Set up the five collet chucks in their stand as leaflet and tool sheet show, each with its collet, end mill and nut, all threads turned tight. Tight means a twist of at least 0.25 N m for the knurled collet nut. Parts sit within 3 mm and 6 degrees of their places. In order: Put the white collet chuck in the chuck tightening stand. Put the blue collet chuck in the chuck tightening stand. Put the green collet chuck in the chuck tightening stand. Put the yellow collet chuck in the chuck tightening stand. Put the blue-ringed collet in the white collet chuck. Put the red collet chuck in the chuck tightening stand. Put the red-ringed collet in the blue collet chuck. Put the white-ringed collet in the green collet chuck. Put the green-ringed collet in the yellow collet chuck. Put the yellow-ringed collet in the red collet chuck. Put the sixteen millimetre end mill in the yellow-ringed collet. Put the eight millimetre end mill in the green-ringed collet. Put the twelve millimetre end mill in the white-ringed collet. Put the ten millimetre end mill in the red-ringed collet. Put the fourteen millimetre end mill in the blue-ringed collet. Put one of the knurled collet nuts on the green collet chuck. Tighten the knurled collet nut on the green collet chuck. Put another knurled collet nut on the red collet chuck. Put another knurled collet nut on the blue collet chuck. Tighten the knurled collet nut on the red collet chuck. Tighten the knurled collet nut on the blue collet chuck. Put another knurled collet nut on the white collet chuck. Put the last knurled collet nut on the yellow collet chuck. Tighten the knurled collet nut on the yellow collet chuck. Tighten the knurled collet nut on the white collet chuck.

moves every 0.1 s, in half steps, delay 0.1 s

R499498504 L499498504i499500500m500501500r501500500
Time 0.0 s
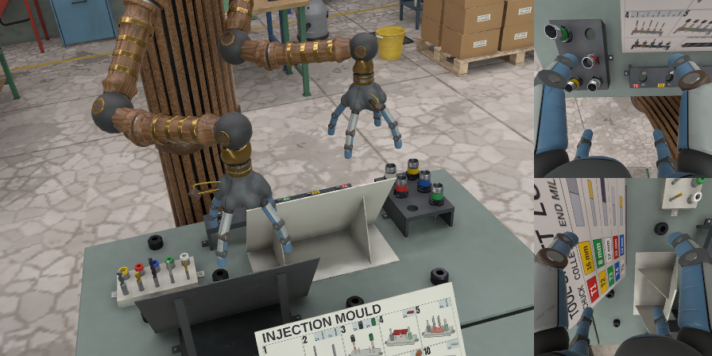C532 R464703502499600500554500584195t500390679i609500679m500609679r391500679e381642564 L551700606500600500445500416196t500610679i610500679m500390679r390500679e458635654

R501492506500510500500t500506500i494500500m500494500r506500500 L507484504t500494500i494500500m500506500r506500500
R504484509500526500500t500512500i489500500m500489500r511500500 L522460505t500488500i488500500m500512500r512500500
R507480513500534500500t500511500i489500500m500489500r511500500 L532442506t500489500i488500500m500512500r512500500
R507480513500536500500t500509500i489500500m500489500r511500500 L535436508t500491500i489500500m500511500r511500500
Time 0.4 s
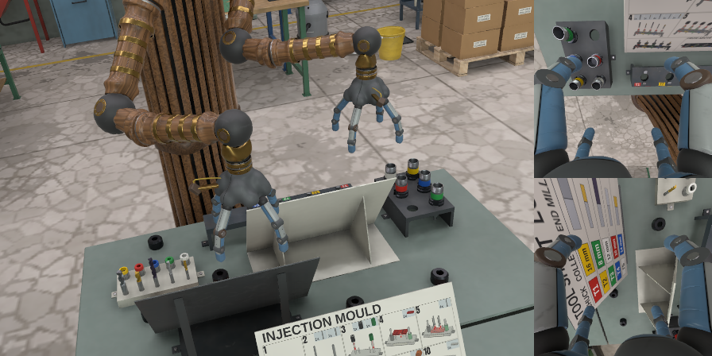C532 R465701503499600500565500576182t500399679i601500679m500601679r399500679e382643565 L554695607500600500445500416182t500601679i601500679m500399679r399500679e460634652

R507480513500536500500t500506500i489500500m500489500r511500500 L533442508t500494500i489500500m500511500r511500500
R507478513500536500500t500505500i489500500m500489500r511500500 L526454506t500495500i489500500m500511500r511500500
R505478513500538500500t500505500i489500500m500489500r511500500 L514470505t500494500i489500500m500511500r511500500
R505480513500538500500t500507500i489500500m500489500r511500500 Lt500493500i489500500m500511500r511500500
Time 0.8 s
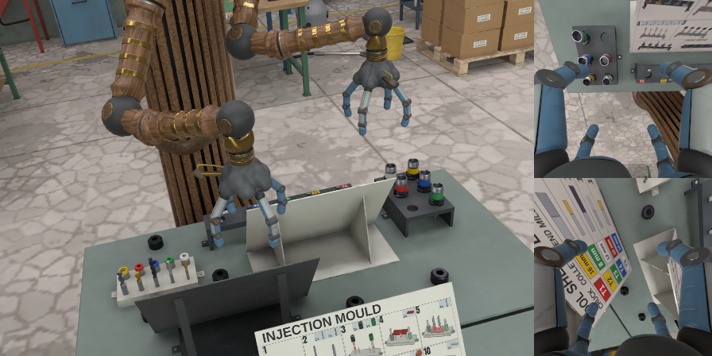C532 R467697505500600500583500555160t500408679i588500679m500588679r412500679e385646568 L561684607500600500445500416160t500592679i587500679m500413679r413500679e465630647

R505480513500536500500t500508500i489500500m500489500r511500500 Lt500492500i489500500m500511500r511500500
R505480513500536500500t500508500i489500500m500489500r511500500 L499500504t500492500i489500500m500511500r512500500
R507478513500536500500t500508500i489500500m500489500r511500500 Lt500491500i488500500m500512500r512500500
R507478513500536502500t500509500i489500500m500489500r511500500 Lt500491500i488500500m500512500r512500500
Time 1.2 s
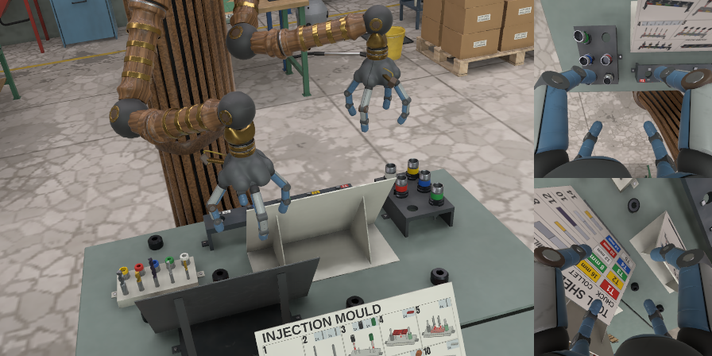C532 R468693507500600500596500529138t500417679i575500679m500575679r425500679e389650571 L561683608500600500445500416137t500582679i574500679m500426679r426500679e466629647

R507480511500536502500t500509500i488500500m500488500r512500500 Lt500491500i488500500m500512500r512500500
R507482513500536500500t500509500i488500500m500488500r512500500 Lt500491500i488500500m500512500r512500500
R507480513500536500500t500509500i488500500m500488500r512500500e509500496 Lt500490500i488500500m500512500r512500500
R505478513500536500500t500511500i487500500m500487500r513500500e499490486 Lt500488500i488500500m500512500r512500500
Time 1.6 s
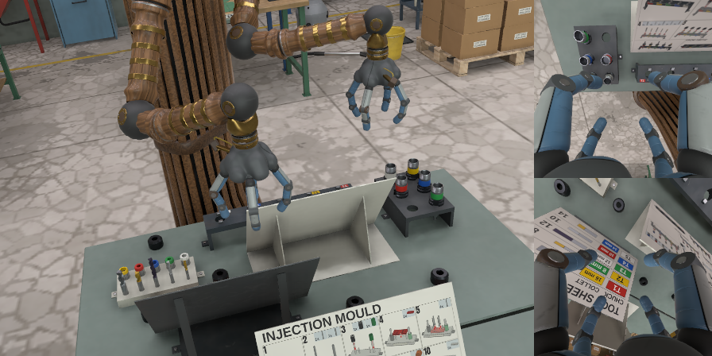C532 R470689509500600500600500501113t500429679i561500679m500561679r439500679e393652573 L561683607500600500445500416111t500571679i560500679m500440679r441500679e466629647

R502484510500526500500t500512500i487500500m500487500r513500500e496488484 Lt500488500i487500500m500513500r513500500
R501492506t500512500i487500500m500487500r513500500 Lt500488500i487500500m500513500r513500500
Rt500513500i487500500m500487500r513500500 Lt500487500i487500500m500513500r513500500
Rt500513499i487500499m500487499r513500499 Lt500487500i488500500m500512500r512500500
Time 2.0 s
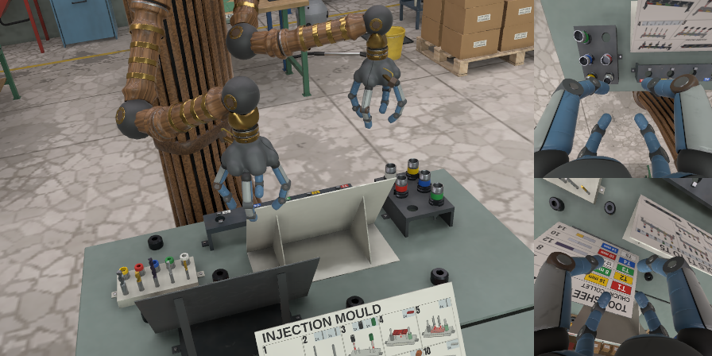C532 R471687510500600500599500486083t500443679i546500679m500546679r454500679e393651571 L561683608500600500445500416081t500556679i545500679m500455679r456500679e466629647

Rt500513499i487500499m500487499r513500499 Lt500487500i494500500m500506500r506500500
Rt500513500i494500500m500494500r506500500 Lt500487500i495500500m500505500r504500500
Rt500512500i495500500m500495500r505500500 Lt500496499i493500498m500507498r507500498
R498496507t500512500i496500500m500496500r504500500 L498496507t500498500i498500500m500502500r501500500
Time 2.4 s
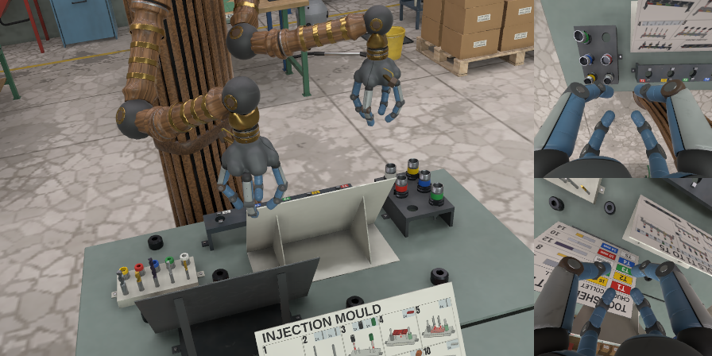C532 R471687510500600500599500486054t500460679i533500679m500533679r467500679e393651571 L561683608500600500445500416055t500539679i536500679m500464679r464500679e466629647

Rt500502499i494500498m500494498r506500498 Lt500498499i499500499m500501499r501500499
Rt500509496i482500493m500482493r518500493 Lt500489496i489500495m500511495r511500495
Rt500503500i499500500m500499500r501500500 Lt500498500i502500500m500498500r499500500
Rt500508498i492500497m500492497r508500497 Lt500500501i499500500m500501500r501500500
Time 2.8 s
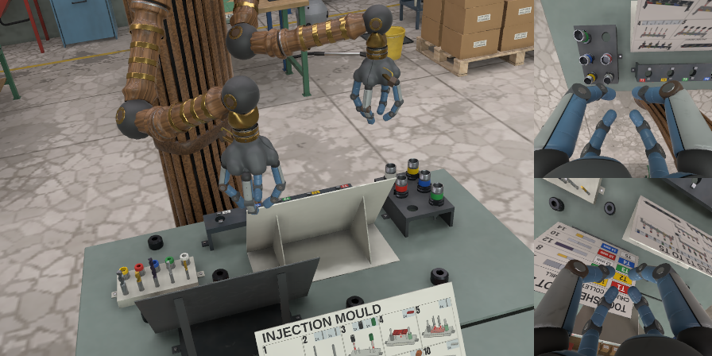C532 R470686511500600500599500486033t500470677i522500676m500522676r478500676e393651571 L561683608500600500445500416042t500533677i528500676m500472676r471500676e465629647

Rt500496503i509500504m500509504r491500504 Lt500502502i507500503m500493503r493500503
Rt500499501
Rt500498502 L500496500
Ri503500501m500503501r497500501 L501496496498502499500
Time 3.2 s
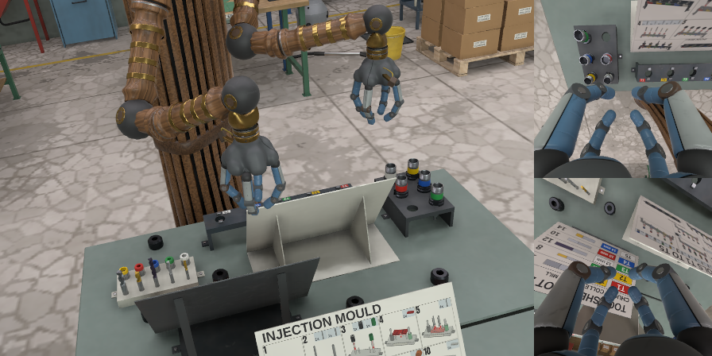C532 R470686511500600500599500486039t500470679i528500679m500528679r472500679e393651571 L561683608500600500445500416049t500535679i534500679m500466679r466500679e466629647

L502494491495506497500
L503494487495506497500e509506504
L504492484495508497500e514510505
L505492480495510497500e514510505
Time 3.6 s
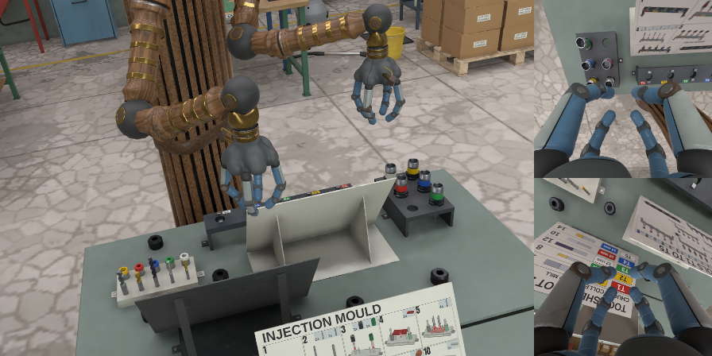C532 R470686511500600500599500486040t500470679i530500679m500530679r470500679e393651571 L562682605502600498442499418050t500535679i534500679m500466679r466500679e466630647

L502490477495510495500e514510505
L501488471493512496500e515512509
L499490469493514496500e517514510
L496490466493516496500e517516510
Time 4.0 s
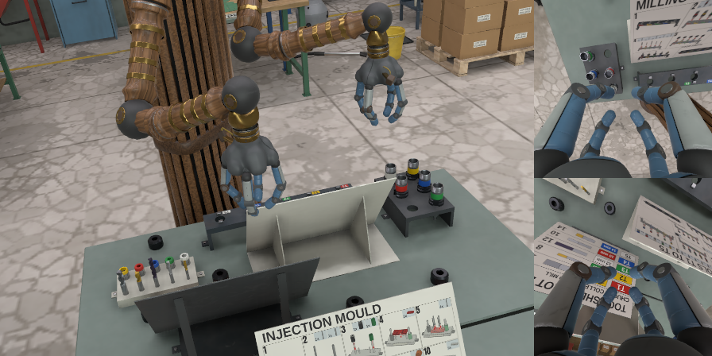C532 R470686511500600500599500486040t500470679i530500679m500530679r470500679e393651571 L563680598504600494435498424050t500535679i534500679m500466679r466500679e468632649

L493490463491518496500e517518512
L491492463491520496500e518518514
L487494462493522496500e518518516
L483494463493524496500e521520518
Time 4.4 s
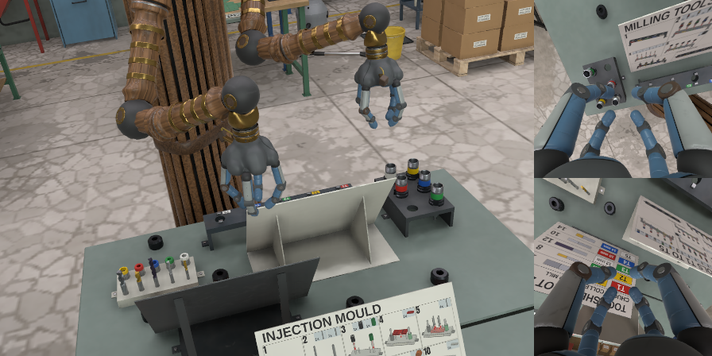C532 R470686511500600500599500486040t500470679i530500679m500530679r470500679e393651571 L561678589506599488425497434050t500535679i534500679m500466679r466500679e472636652

L484494469495526495500e523520517
L488494478496530493500e525520518
L497490488500532492500e529518518
L506488499503534489500e535516516
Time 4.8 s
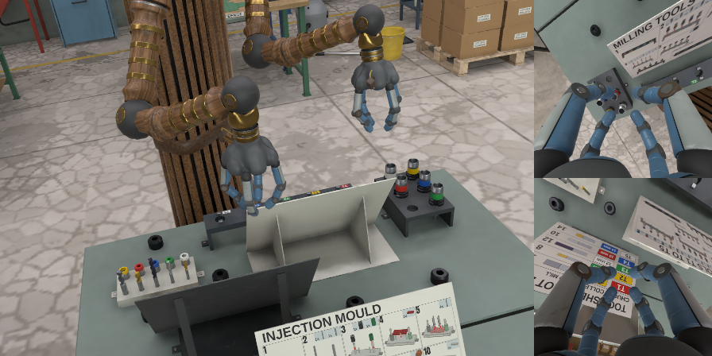C532 R470686511500600500599500486040t500470679i530500679m500530679r470500679e393651571 L558677582508598485413500452050t500535679i534500679m500466679r466500679e476641656

L514486507507536488500e537516516
L518486514509540487500e539514515
L517488518511540487500e537514518
L513490519513542486500e536514520
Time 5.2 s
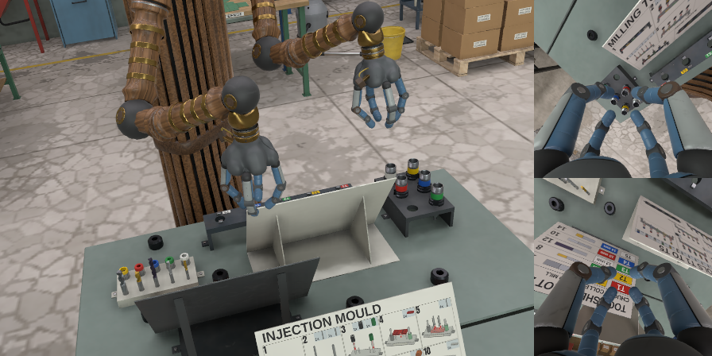C532 R471686511500600500599500486040t500470679i530500679m500530679r470500679e393651571 L561674583514598488403511479050t500535679i534500679m500466679r466500679e484645660

L508496523516544488500e536516522
L504500526518544489500e537516524
L507504529520544489500e537516526
L513506536520540489500e536516528
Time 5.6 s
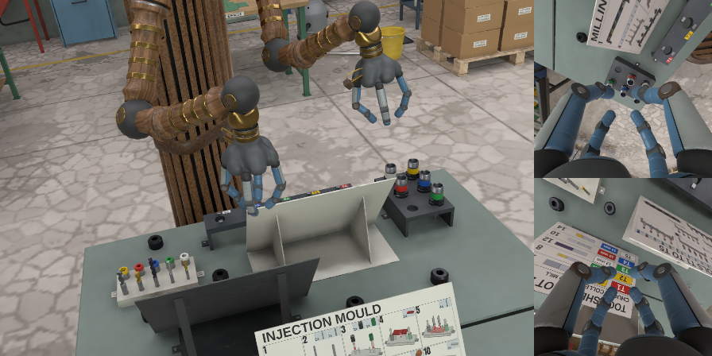C532 R470686511500600500599500486040t500470679i530500679m500530679r470500679e393651571 L563674588521598495403521514050t500535679i534500679m500466679r466500679e491650666

L526506545517534492500e536516530
L538504554515526492500e539516532
L547502558512520491500e537514534
L550500560510516491500e535514535
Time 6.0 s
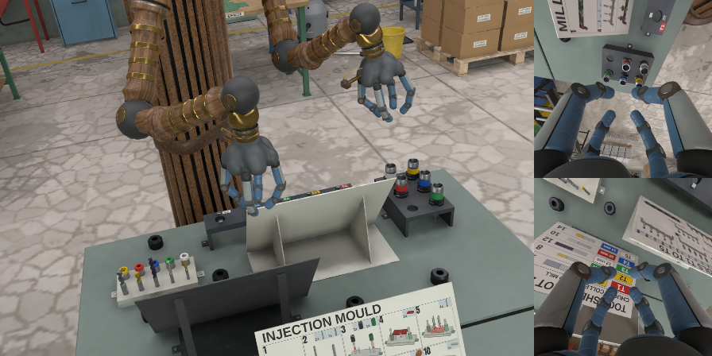C532 R470686511500600500599500486040t500470679i530500679m500530679r470500679e393651571 L570675598528596502412525540050t500535679i534500679m500466679r466500679e499654674

L546498563511514493500e531514535
R499498504 L543500566511514493500e530514536
L539502565511514493500e526514539
L537502565511514495500e522512540
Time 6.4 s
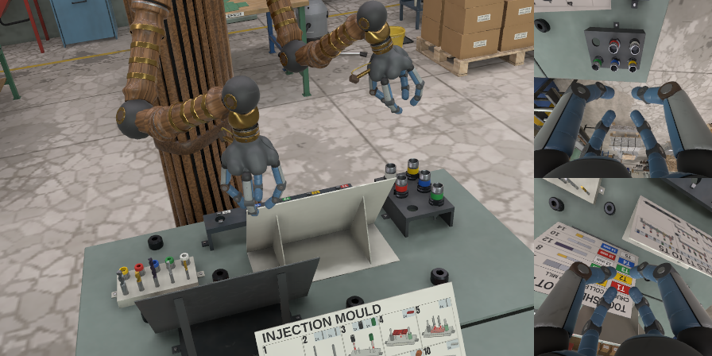C532 R471686511500600500599500486040t500470679i530500679m500530679r470500679e393651571 L581675611533594506418526552050t500535679i534500679m500466679r466500679e506658683

L532502564511514495500e520512538
L528504563511514495500e518512539
L524504562510512498500e513512538
L521504561510512498500e511510536
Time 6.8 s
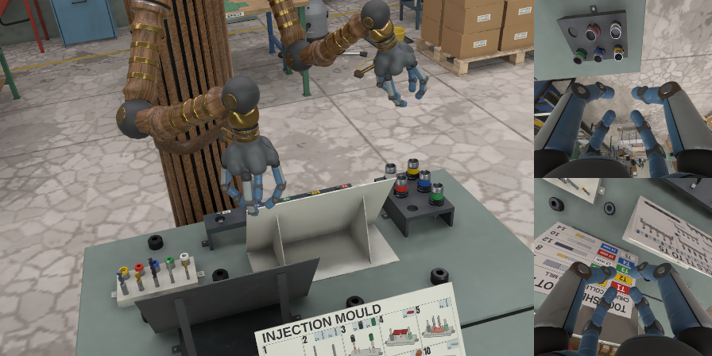C532 R471686511500600500599500486040t500470679i530500679m500530679r470500679e393651571 L588676625537592509426524562050t500535679i534500679m500466679r465500679e510661693

L517504560510512498500e509510537
L514504556508512498500e507510535
L509504551508512500500e504510532
L504504542507514502500e507506527
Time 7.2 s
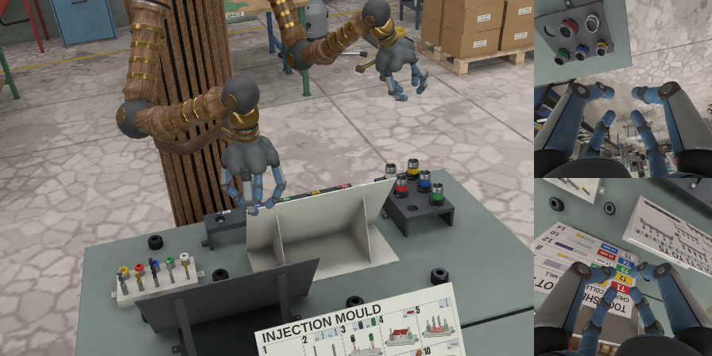C532 R471686511500600500599500486040t500470679i530500679m500530679r470500679e393651571 L592677637539591511432520571050t500535679i534500679m500466679r465500679e511664702

L499504521505516503500e510502522
L491500490499518504500e519498512
L480496453494522510500e533492498
L472494427491524513500e542484487
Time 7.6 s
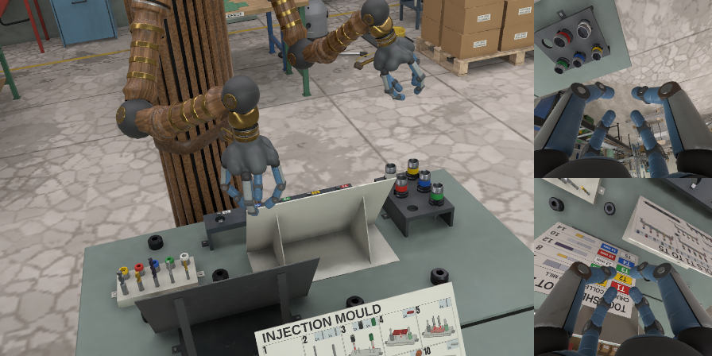C532 R470686511500600500599500486040t500470679i530500679m500530679r470500679e393651571 L590678637538592508442517579050t500535679i534500679m500466679r465500679e512665707

L467492416489524513500e547478482
L464492420491524515500e550478484
L463494433494522516500e550476486
L464496445494520516500e547478490
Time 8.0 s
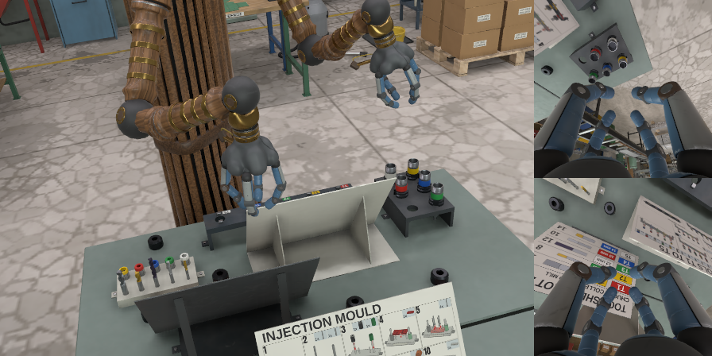C532 R471687511500600500599500486040t500470679i530500679m500530679r470500679e393651571 L583677619529596497455517588050t500535679i534500679m500466679r465500679e522661704

L464498455496518516500e544478493
L464502464498518515500e542478494
L467504473499516513500e542478496
L469506481501514512500e539480499
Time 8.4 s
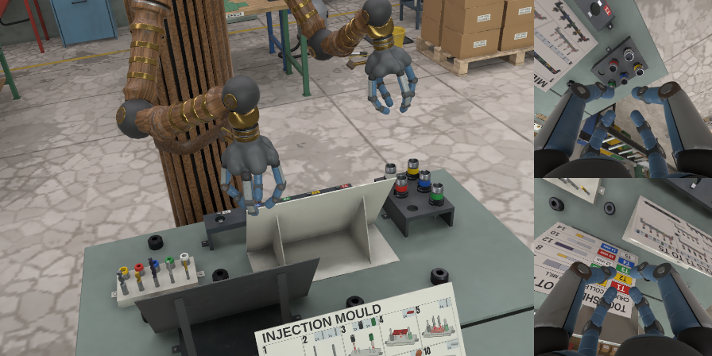C532 R471686511500600500599500486040t500470679i530500679m500530679r470500679e393651572 L575678609519598492466514593050t500535679i534500679m500466679r465500679e531657703

L472506486501512514500e536478497
L475506492503510514500e534478498
L479506497505508511500e533480498
L480506501504508509500e529482501
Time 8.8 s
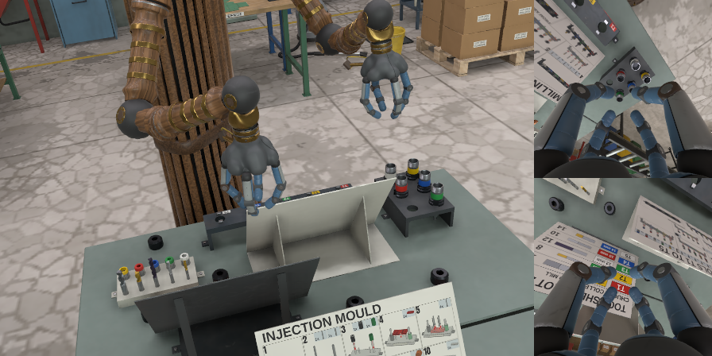C532 R471686511500600500599500486040t500470679i530500679m500530679r470500679e393651572 L569680606510599494473508596050t500535679i534500679m500466679r465500679e538653703

L483508504504506509500e525484502
L487506505504506509500e523486501
L487506507504506507500e521488501
L489504507503504505500e519488501
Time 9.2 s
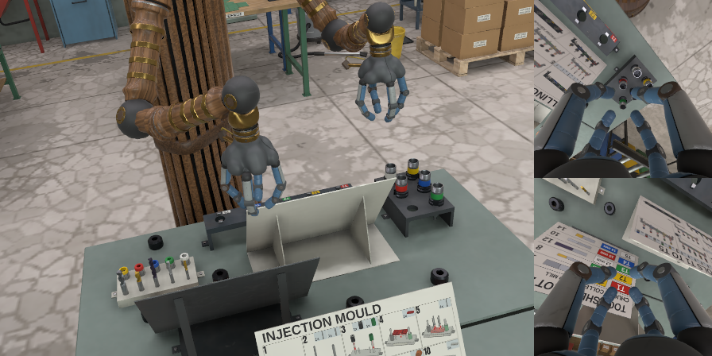C532 R471686511500600500599500486040t500470679i530500679m500530679r470500679e393651572 L565682607504600498477503597050t500535679i534500679m500466679r465500679e543650704

L494504508503502505500e515488501
L494504508e512492499
L495502505501502504500e510494498
L497500505e505494497
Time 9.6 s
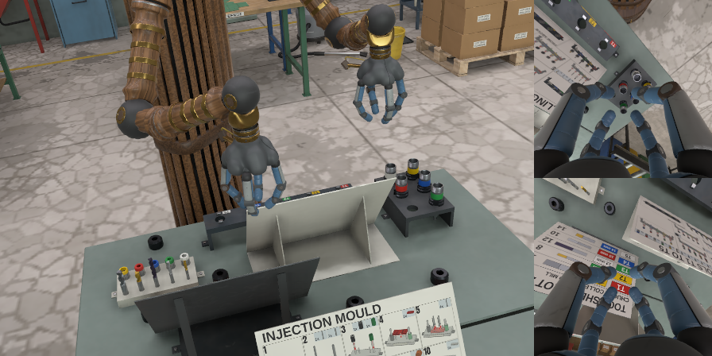C532 R471686511500600500599500486040t500470679i530500679m500530679r470500679e392651572 L563683608501600500479500598050t500535679i534500679m500466679r465500679e546648705

hold
hold
hold
L506500542e512502532
L514500581e522504573
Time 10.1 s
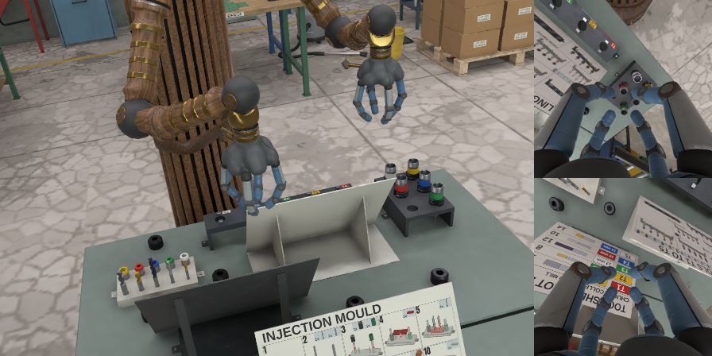C532 R471686511500600500599500486040t500470679i530500679m500530679r470500679e392651572 L563683608500600500479500598050t500535679i534500679m500466679r465500679e546648705

L519502600e522504589
L518502605e518502588
L517502603e514500589
L517502603e508498589
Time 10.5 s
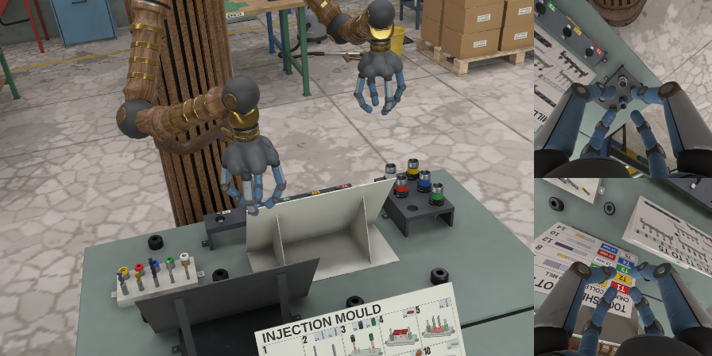C532 R471686511500600500599500486040t500470679i530500679m500530679r470500679e393651572 L567683626501600499479501598050t500535679i534500679m500466679r465500679e549650724

L518504605e499498589
L519504609e492498591
L519502611e485498590
L520502613e497484597
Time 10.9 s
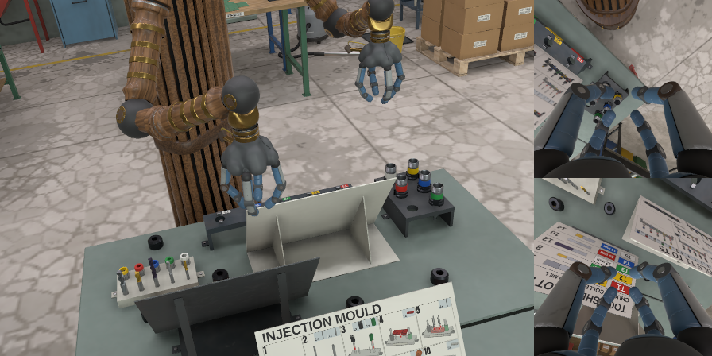C532 R470686511500600500599500486040t500470679i530500679m500530679r470500679e392651571 L571684648501600499479501598050t500535679i534500679m500466679r465500679e548651745

L520502613e520458613
L522502612e533432624
L522502612502500501500e535412625
L519502611e531400624
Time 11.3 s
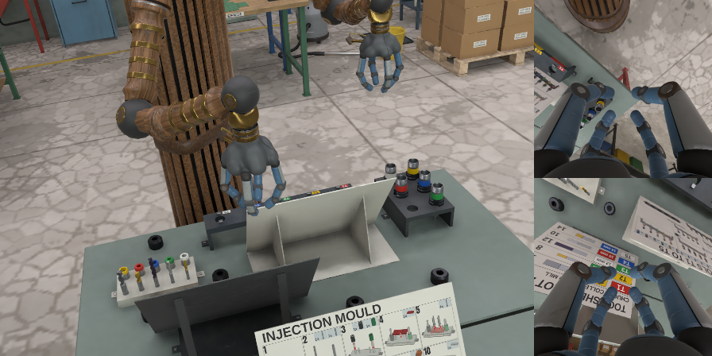C532 R470686511500600500599500486040t500470679i530500679m500530679r470500679e392651571 L576685672501600499479501598050t500535679i534500679m500466679r465500679e549643770

L517502611e508414614
L518502613e475444599
L517502611e455464585
L518502607
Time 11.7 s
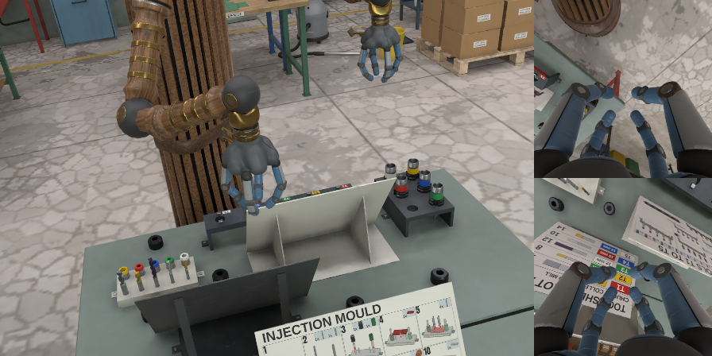C532 R471686511500600500599500486040t500470679i530500679m500530679r470500679e393651571 L580686695501600500479501598050t500535679i534500679m500466679r465500679e549626795

L516502599
L513502585
L508500558
L504498524502498500500
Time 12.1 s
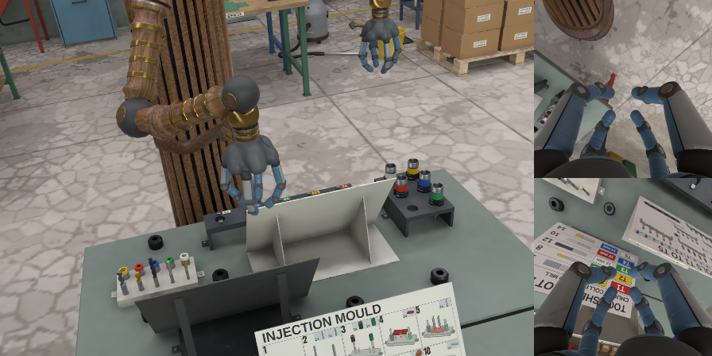C532 R471686511500600500599500486040t500470679i530500679m500530679r470500679e393651571 L584687716500600499479501598050t500535679i534500679m500466679r465500679e538620811

hold
hold
hold
hold
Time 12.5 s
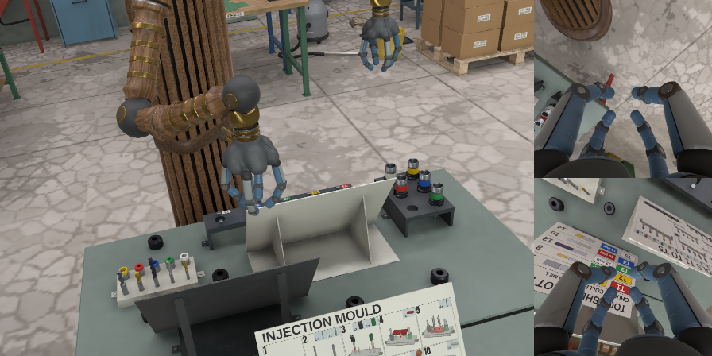C532 R471686511500600500599500486040t500470679i530500679m500530679r470500679e393651571 L585687719500600500479500598050t500535679i534500679m500466679r465500679e537619812

hold
hold
L498500500
hold
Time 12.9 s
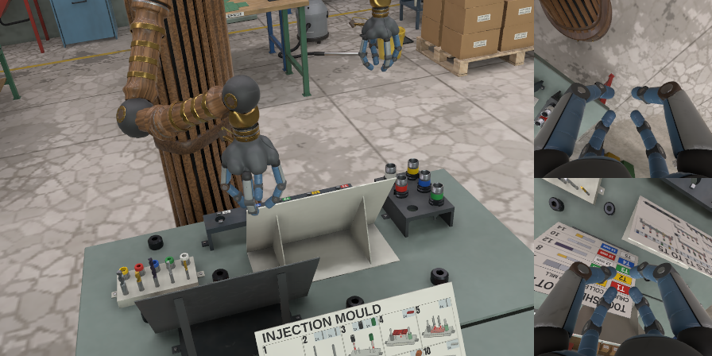C532 R471686511500600500599500486040t500470679i530500679m500530679r470500679e393651571 L585686719500600500479500598050t500535679i534500679m500466679r465500679e537619812

hold
hold
hold
L496496501
R498496500e502506491 Le506506499
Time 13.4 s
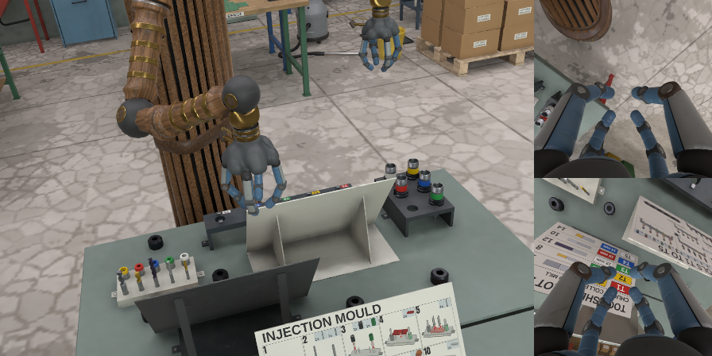C532 R471686511500600500599500486040t500470679i530500679m500530679r470500679e393651571 L585687719500600500479500598050t500535679i534500679m500466679r465500679e537619812

Re499508486 Le508510500
Re493506479 Le510514500
Re485502473 Le510518500
Re482502467 Le512522499
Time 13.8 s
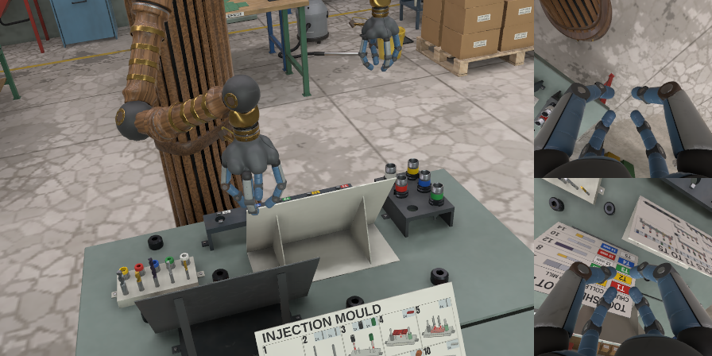C532 R471686511500600500599500486040t500470679i530500679m500530679r470500679e392652569 L585686719500600500479500598050t500535679i534500679m500466679r465500679e537621812

Re481502464 Le515522501
Re483502463 Le515524501
Re483502463 Le514526499
Re485502465 Le516526498
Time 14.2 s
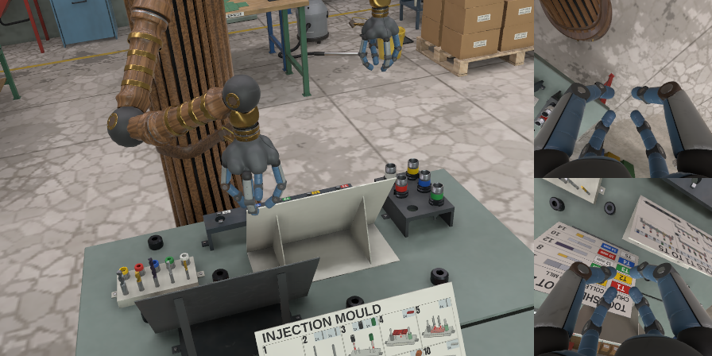C532 R471686511500600500599500486040t500470679i530500679m500530679r470500679e387653562 L584686719501600500479500598050t500535679i534500679m500466679r465500679e539626813

Re485502465 Le516526498
Re487502466 Le516526498
Re490504469 Le516526498
Re493504471 Le516524498
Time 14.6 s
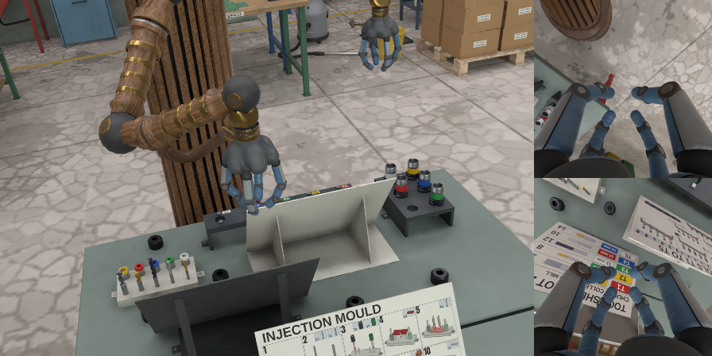C532 R471686511500600500599500486040t500470679i530500679m500530679r470500679e384654555 L584686719501600500478500598050t500535679i534500679m500466679r465500679e542632813

Re494504475 Le516522498
Re495504479 Le516520496
Re498502482 Le514516497
R499500502e499502486 L499502502e510512498
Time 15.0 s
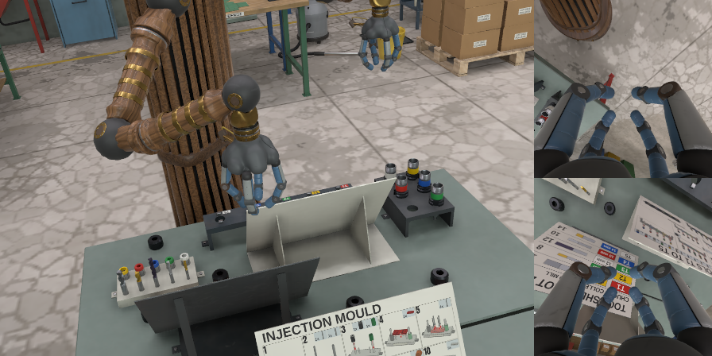C532 R471686511500600500599500486040t500470679i530500679m500530679r470500679e382655550 L584686719500600500479500598050t500535679i534500679m500466679r465500679e545637813

Re500502490 Le508508498
hold
hold
hold
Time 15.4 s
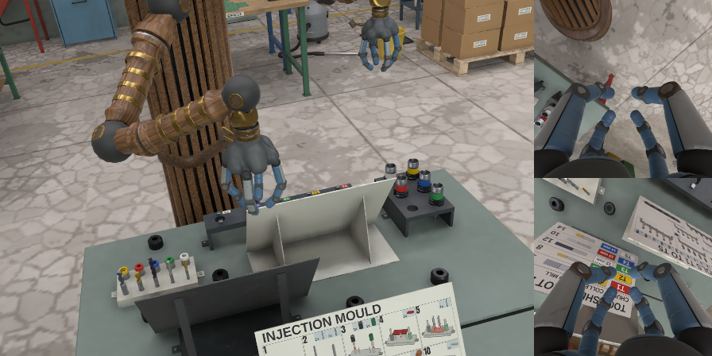C532 R471686511500600500599500486040t500470679i530500679m500530679r470500679e381655548 L584686719500600500479500598050t500535679i534500679m500466679r465500679e546639813

hold
B500500499
B501502492
B503504482
B504506470
